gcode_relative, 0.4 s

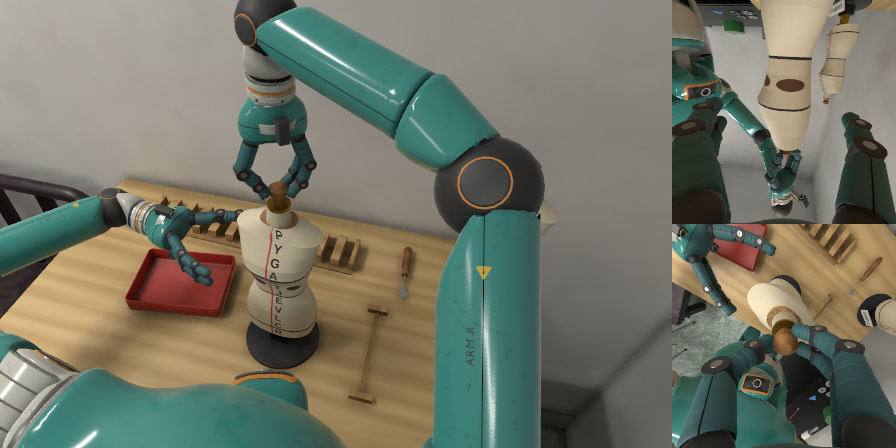R 386 97 401, 0 0 -100, 67 -75 0, 19, tips 0 -19 145, 12 16 146, -12 19 147. L 380 195 245, -4 -100 0, 100 -4 1, 126, tips 0 75 145, 12 -74 147, -12 -74 147. Base. Camera -83 -126 834, 69 19 -70, 31 -95 5

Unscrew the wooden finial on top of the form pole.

T1 G91 G1 X-0.4 Y-1.5 Z0.7 A0.3 B-0.3 C48.3 S4.2
T1 M100 (index) 0.0 -1.4 -0.4
T1 M100 (middle) 0.0 -1.3 -0.6
